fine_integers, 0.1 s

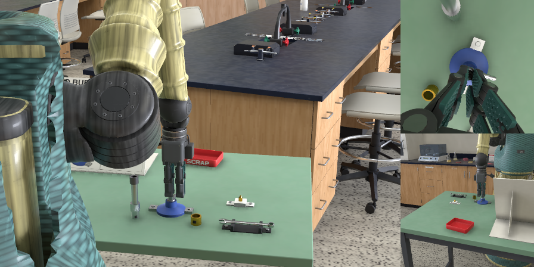R 604 -301 924, 0 0 -100, 99 -15 0, 9. Camera -848 -328 1575, 95 -3 -32, -3 -100 0
60435,-30110,92430,-23806,-20426,4,898

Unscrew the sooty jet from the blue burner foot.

60948,-30019,92598,-18929,-25011,18,630
